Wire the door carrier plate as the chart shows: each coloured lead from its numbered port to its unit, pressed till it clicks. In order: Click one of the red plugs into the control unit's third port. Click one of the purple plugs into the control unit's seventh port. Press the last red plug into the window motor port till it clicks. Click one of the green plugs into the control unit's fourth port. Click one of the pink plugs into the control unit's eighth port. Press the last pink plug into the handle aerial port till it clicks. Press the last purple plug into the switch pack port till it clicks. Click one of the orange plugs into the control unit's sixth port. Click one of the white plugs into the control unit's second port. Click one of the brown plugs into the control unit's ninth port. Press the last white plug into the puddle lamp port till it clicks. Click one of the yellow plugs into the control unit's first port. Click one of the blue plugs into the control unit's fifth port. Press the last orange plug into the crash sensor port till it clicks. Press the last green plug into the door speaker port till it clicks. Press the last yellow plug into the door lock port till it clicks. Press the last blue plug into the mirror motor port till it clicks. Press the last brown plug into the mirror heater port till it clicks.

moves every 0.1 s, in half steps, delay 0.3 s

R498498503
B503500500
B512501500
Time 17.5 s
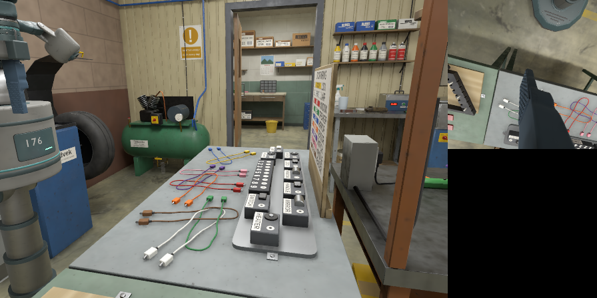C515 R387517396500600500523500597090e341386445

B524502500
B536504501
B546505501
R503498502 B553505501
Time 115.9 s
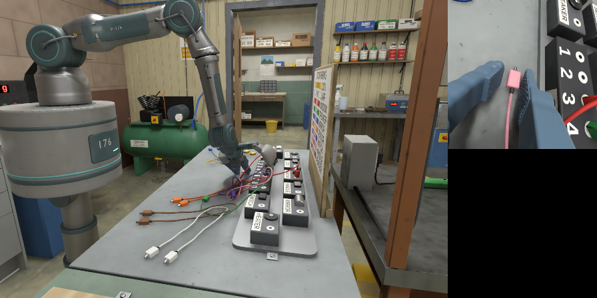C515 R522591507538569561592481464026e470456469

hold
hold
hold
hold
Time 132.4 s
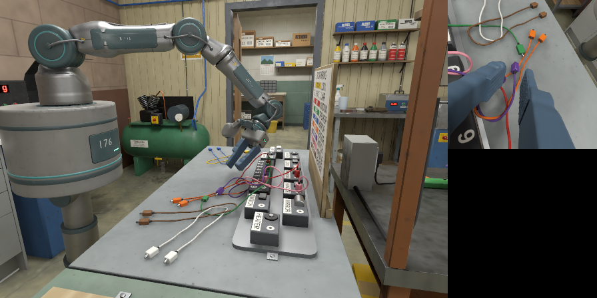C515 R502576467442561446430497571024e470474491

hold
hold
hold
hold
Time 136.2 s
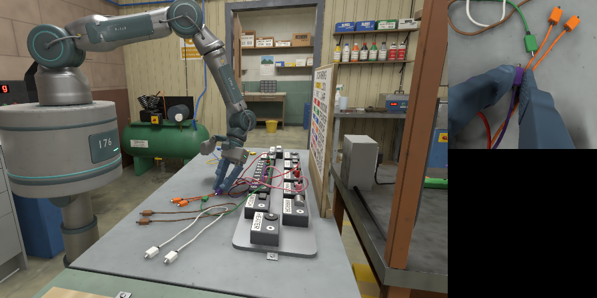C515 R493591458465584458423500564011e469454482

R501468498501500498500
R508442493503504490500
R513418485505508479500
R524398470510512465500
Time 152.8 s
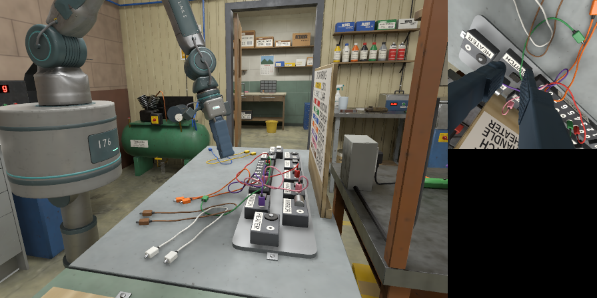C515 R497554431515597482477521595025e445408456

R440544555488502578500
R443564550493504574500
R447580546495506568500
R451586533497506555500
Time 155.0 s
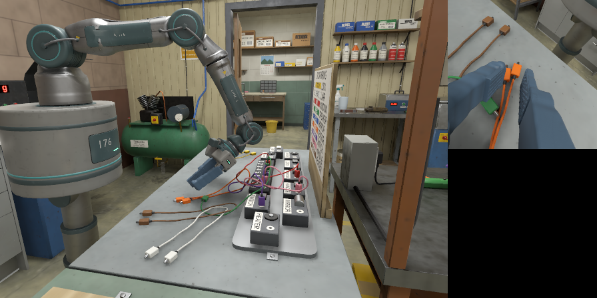C515 R471582451425558470463501593025e471463471

R455512457510500480500
R458512459507500480500
R473514473504500488500
R490518490
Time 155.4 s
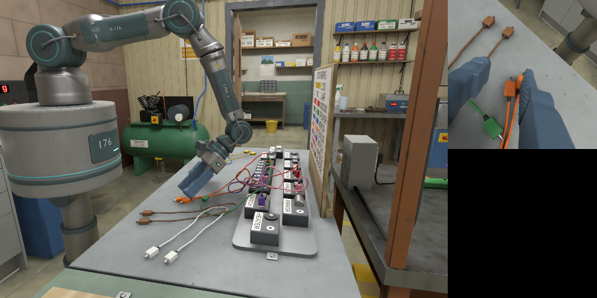C515 R463585443432568474464500593045e469453463

R500516500
R499512502
R497508500
R496506502
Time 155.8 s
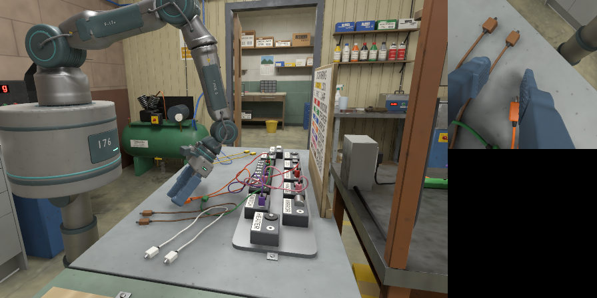C515 R458589438437574476464500593045e468452459

R492504514
R487500528
R483498540
R483494540501500498500
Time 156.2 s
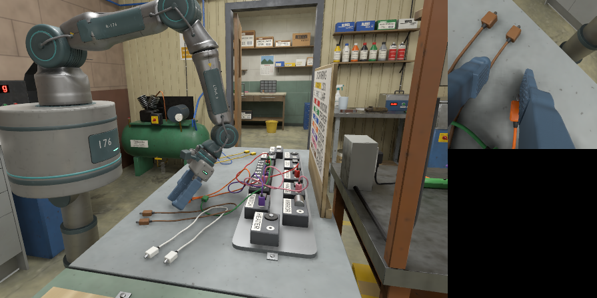C515 R458591439437574476464500593045e469454460

R491484523
R500470507499502502481
R523460516497514510500
R546456536496526522500
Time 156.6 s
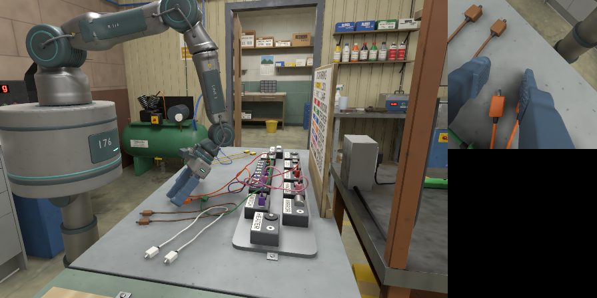C515 R455591446437574475464500593045e469451465

R563470549493532530500
R563490549492534531500
R538500533495522521500
R512498511
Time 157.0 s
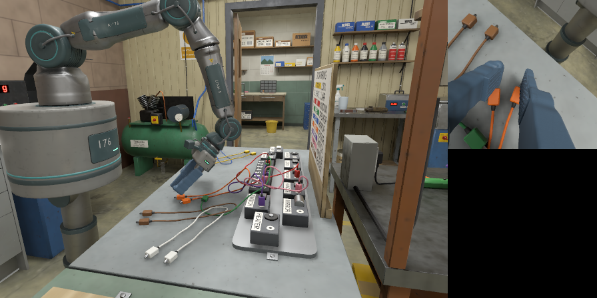C515 R462583451428567482475499597026e470456467

R496496502502502501500
hold
hold
hold
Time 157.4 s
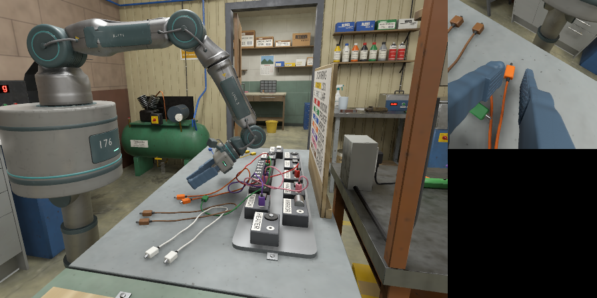C515 R470582457419557490488500599026e471465467

hold
R489508492498496499496
R479516482498494499500
R471522479500492500500
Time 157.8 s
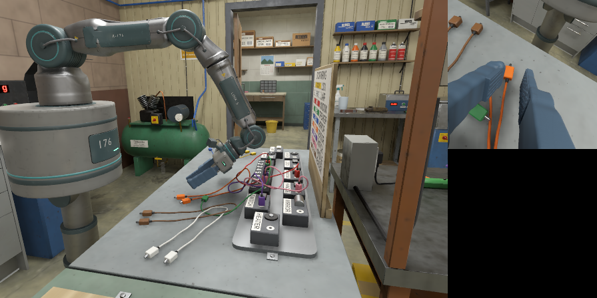C515 R469583457418557490488500599026e471466467

R471522479500490500500
R477522488
R482518497
R490516500
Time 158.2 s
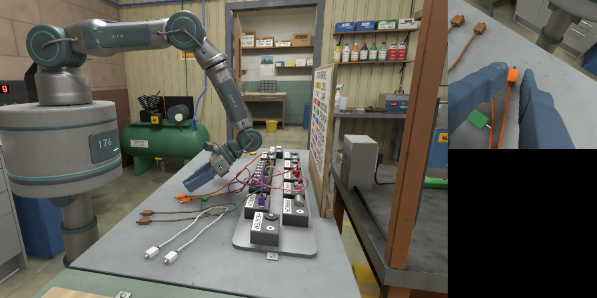C515 R465586454419557486483500599022e471467466

R488518499
R486520499
R484524498501500498500
hold
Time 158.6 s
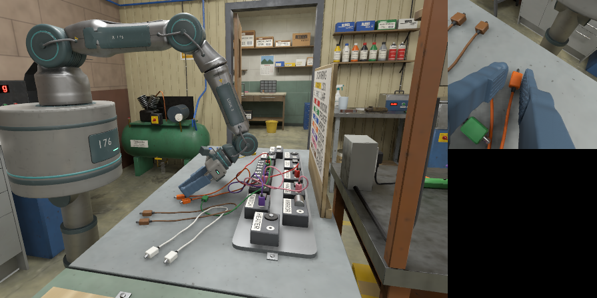C515 R464588453419557484481501598022e471468466

hold
R484504498
R484486498
R480480497
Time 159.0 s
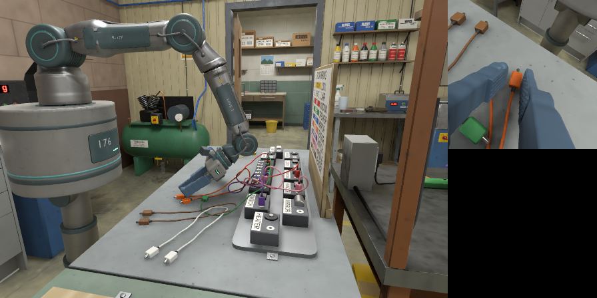C515 R463588453419557484481501598022e471469466

R484480498
R490498497
R498512499
R502518501
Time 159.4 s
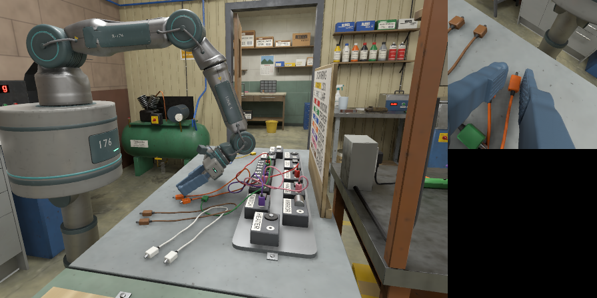C515 R461586453420557484481500598022e471464466

R503514502
R502512501
R503516500
R503520500
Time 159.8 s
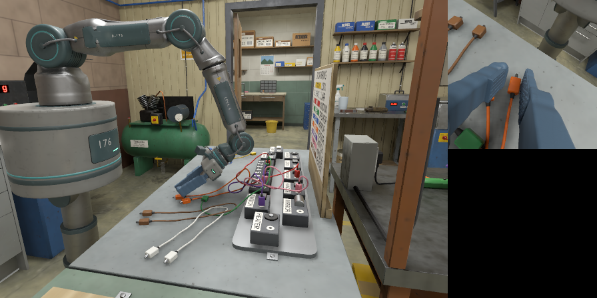C515 R461588453419557485481500598022e471467466

R502524501
hold
R500524500
hold
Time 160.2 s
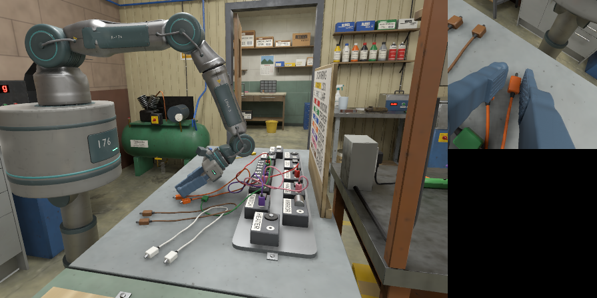C515 R461588453418556484481500598022e471469466

hold
R500504500
R498486499
R485482497
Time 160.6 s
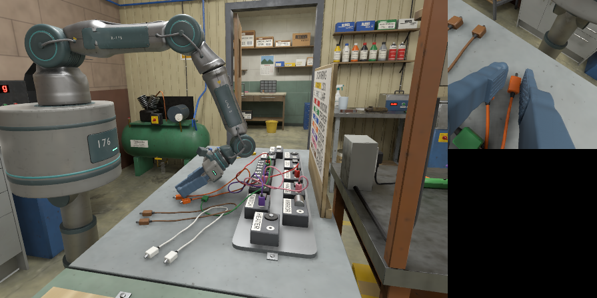C515 R461588453418555484481500598022e471469466

R469486495
R471498496
R484508498
R496512499
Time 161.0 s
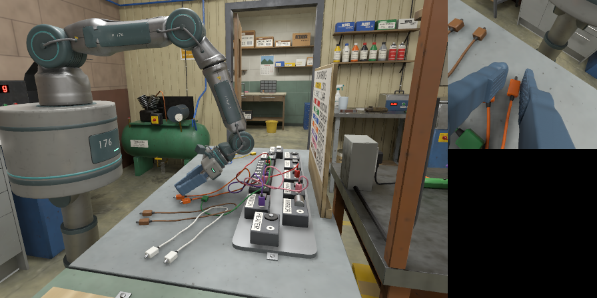C515 R458586452419557484481500598022e471464466

R498510499
R497508500
R497510500
R498512499
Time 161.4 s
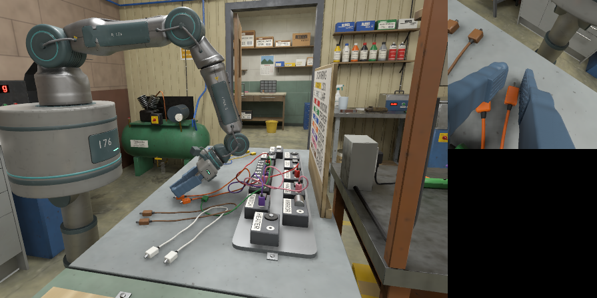C515 R457588452419557485481500598022e471465465

R499514502
R497514508500504497500
R497514518500510497500
R498514523501512498500
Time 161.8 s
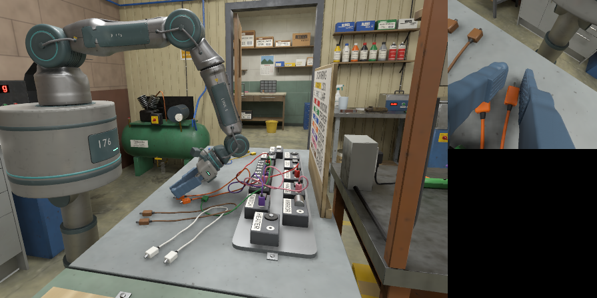C515 R457589452419556484481500598022e471466465

R498506523501512498500
R505498516
R513496509
R519498504
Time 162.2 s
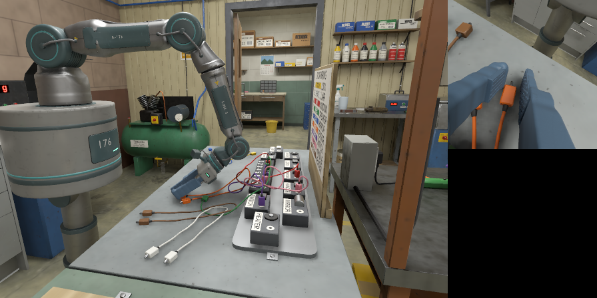C515 R457591456418557491489500599022e471468466

R519500501
R510502500
R501502498
R498502499
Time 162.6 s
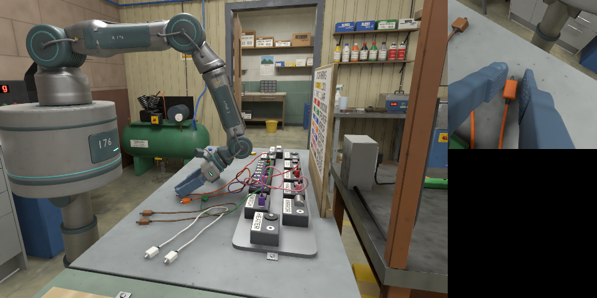C515 R460591458419557491490500599022e471469466

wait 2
R500500497
R504498495
R509496494
R511498498
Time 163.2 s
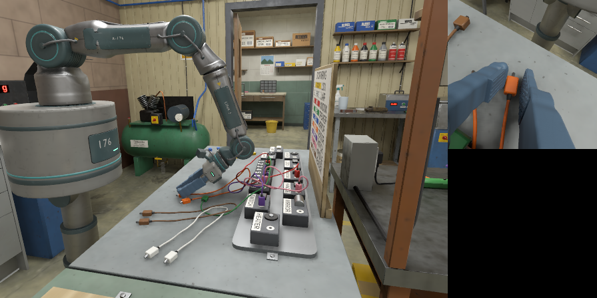C515 R461591458418557492490500599022e471470466

R507500500
hold
hold
R500500500500500500478
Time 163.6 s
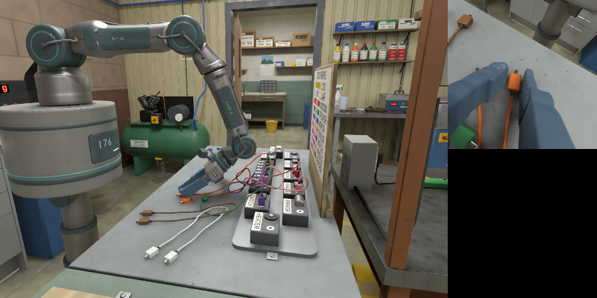C515 R463591457419557492490500599022e471470466

hold
hold
hold
hold
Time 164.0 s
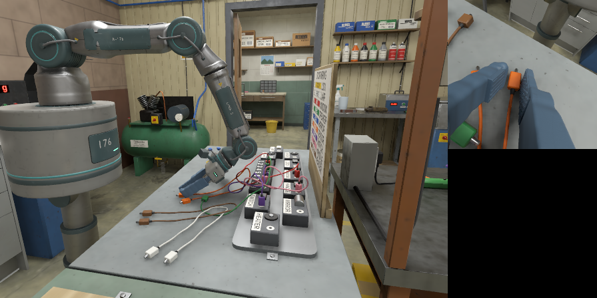C515 R463591457418557491490500599022e471471466

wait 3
R500490500
R503474500497500498500
R512446501486496492500
R523424502475492484500
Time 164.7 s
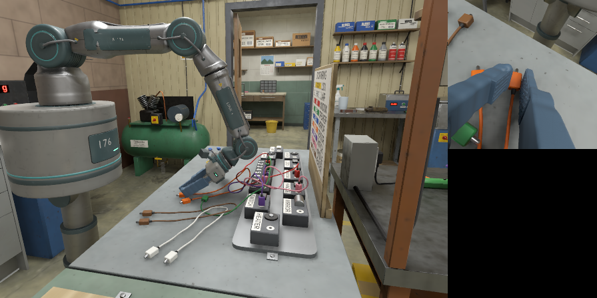C515 R463591457418557491490500599015e471470466

R538406505460488471500
R552398506448488460500
R569402511444488444500
R581416512445490433500
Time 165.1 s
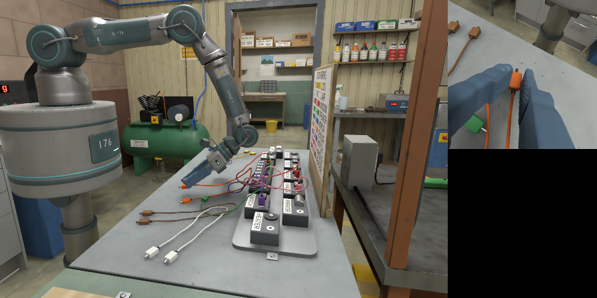C515 R467579457424562481487514598015e469453473

R591436514454496424500
R600452519464500417500
R605462522476504414500
R606466525488508412500
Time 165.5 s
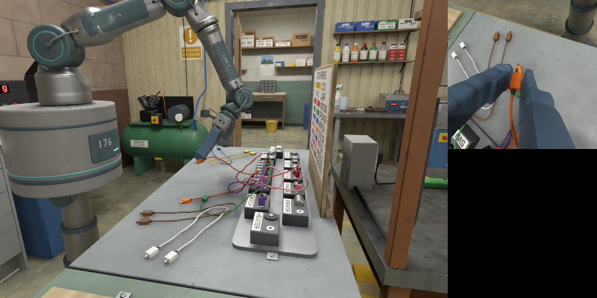C515 R482561460456574449497556583015e460431487

R607474526501514414500
R606482528513516418500
R600504526524518426500
R591526524531518434500
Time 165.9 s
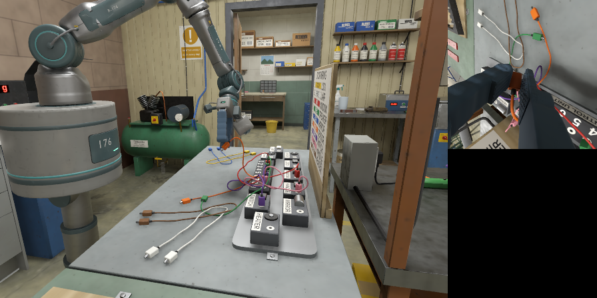C515 R505553465501578438538557573015e454422493

R578554522533520448500
R566574521533518462500
R551578515526514474500
R536570509519508484500
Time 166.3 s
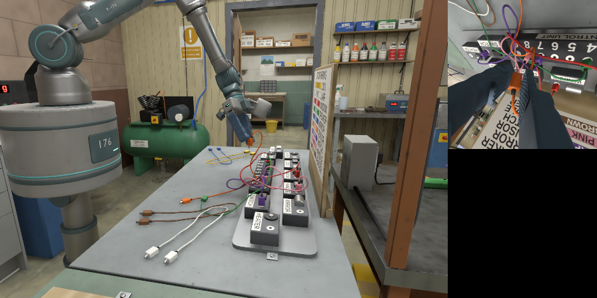C515 R526555471533580450569516571015e456425492

R519550501510504493500
R508530499
R501514498
hold
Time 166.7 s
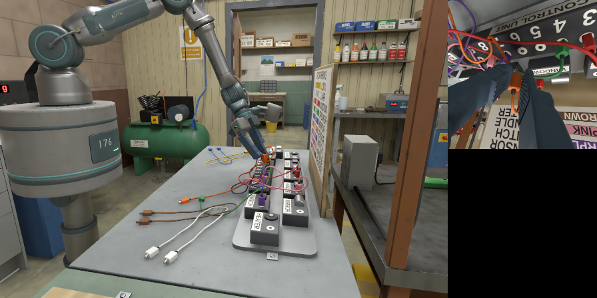C515 R536571474542581459576493565015e462437491

hold
hold
hold
R496506495501500498500
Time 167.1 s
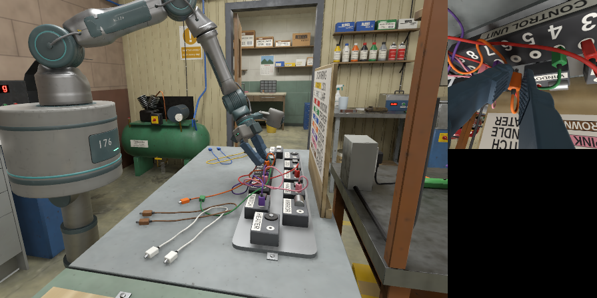C515 R537574474542581460576493565015e463439491

R494514491
R494518491
R495516494
R497516498
R498516499
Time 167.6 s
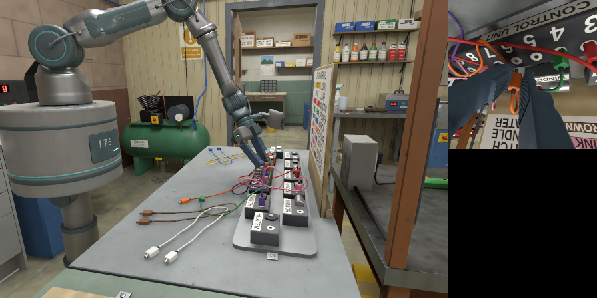C515 R536576473543581460576492565015e464441491

R497516498
R496522495
R496524495
R496526495
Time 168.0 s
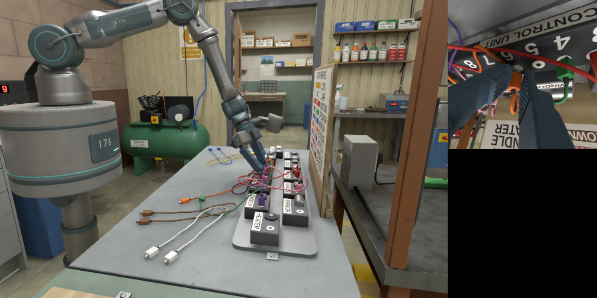C515 R536579473543581460576492565015e465443491

R496520495
R496518495502500501500
R496508495
R497496498
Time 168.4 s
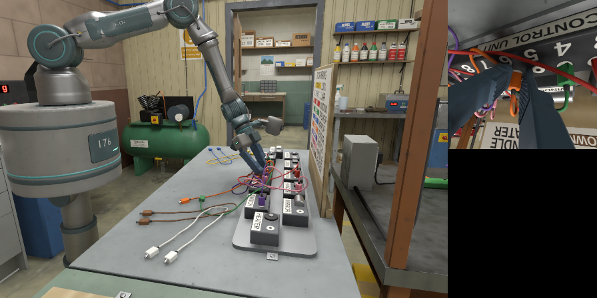C515 R536581473543581460576492565015e465445491

R497494498
hold
hold
hold
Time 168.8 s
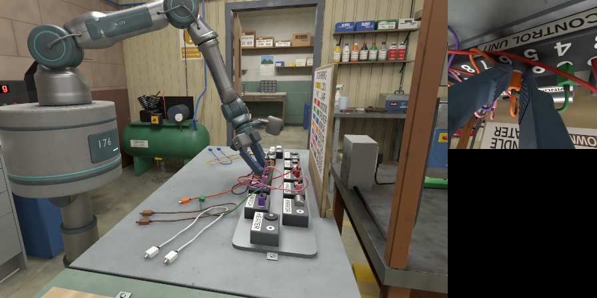C515 R536581473543581460576492565015e465444491

hold
hold
R497496498
hold
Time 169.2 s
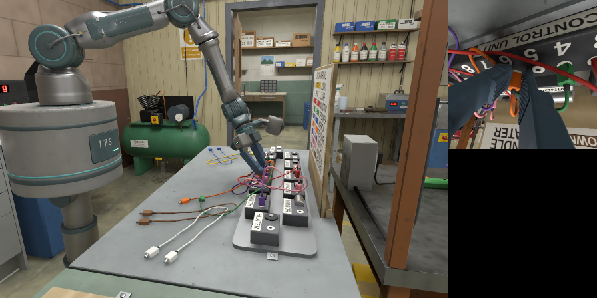C515 R536581473543581460576492565015e465444491

hold
hold
R497496498500500500510
R497496498500500500506
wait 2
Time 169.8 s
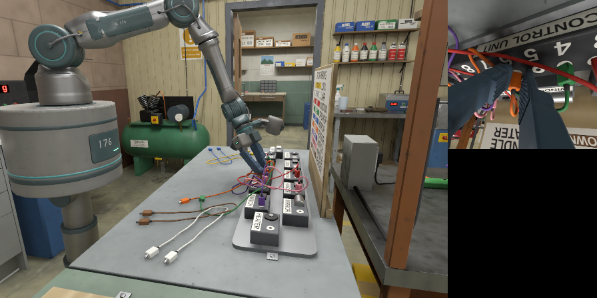C515 R536581473543581460576492565015e465444491

R496498499
R494492501
R490484503
R483466510498498499500
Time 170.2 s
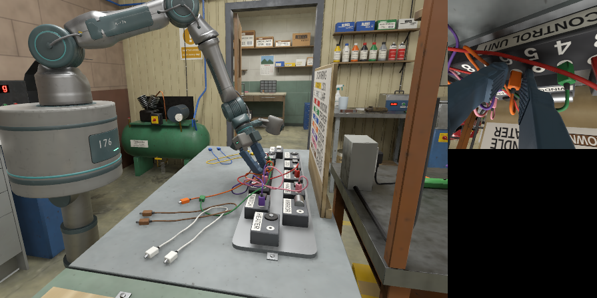C515 R536581473543581460576492565022e465444491

R477450515497496500500
R466428510490488507500
R459410495479478515500
R454406469467466525500
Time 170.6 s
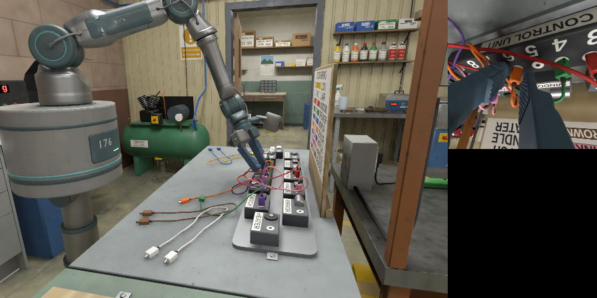C515 R534574475543581460575492566022e462438492

R448412442458456534503
R437436420455456544500
R429460404456460550500
R422482393461466553500
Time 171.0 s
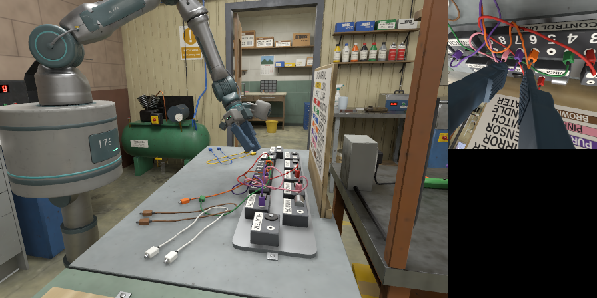C515 R524556470541578453556519581022e454422491

R416496387464470556500
R413504385469472559500
R412510386473474564500
R414516388477472570500
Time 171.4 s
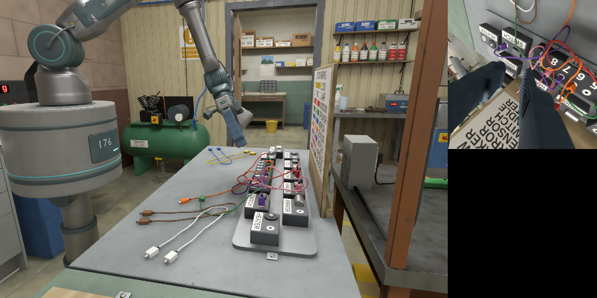C515 R509551449527575440519557580025e452417483

R412522389477470575500
R414528390484472580500
R415534393490474582500
R419542397497476579500
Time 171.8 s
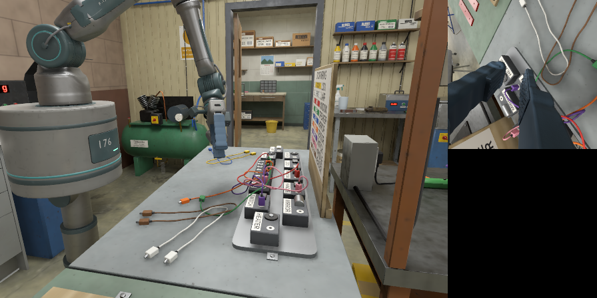C515 R492555426504571430470568567025e455420472

R422550403502478576500
R426560411507482569500
R433568419510486564500
R443570432509490551500
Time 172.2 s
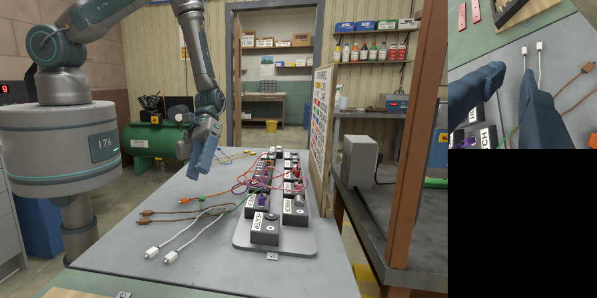C515 R475563405479564427427539556025e461432458

R454564444508494536500
R468548462505498521500
R481532479503498510500
R491516491
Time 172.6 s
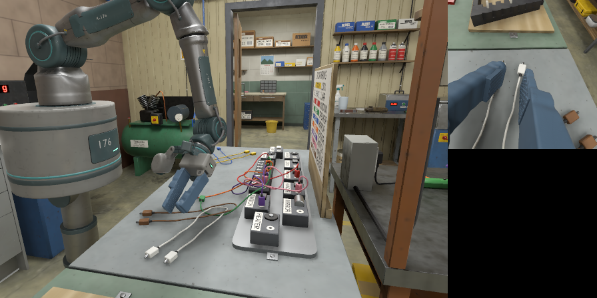C515 R464578390461558429414505551025e464449444

hold
R499498502
hold
hold
